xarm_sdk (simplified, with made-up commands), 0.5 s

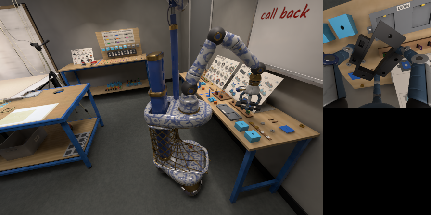R 463 62 849, 1 1 -100, 33 94 1, 97, tips 0 -63 147, 46 26 147, -46 27 147. Base. Camera 131 -882 1392, -26 81 -53, 96 25 -9
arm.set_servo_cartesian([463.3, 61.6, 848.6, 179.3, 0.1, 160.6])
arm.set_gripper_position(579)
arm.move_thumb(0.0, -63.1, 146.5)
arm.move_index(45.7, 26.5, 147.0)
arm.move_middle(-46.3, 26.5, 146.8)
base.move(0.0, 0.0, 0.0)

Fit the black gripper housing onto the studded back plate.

arm.set_servo_cartesian([463.3, 61.5, 849.0, 179.3, 0.1, 160.6])
arm.set_gripper_position(490)
arm.move_thumb(0.0, -44.7, 146.5)
arm.move_index(33.7, 12.7, 145.0)
arm.move_middle(-34.2, 12.8, 144.8)
base.move(-27.6, 66.9, 0.1)
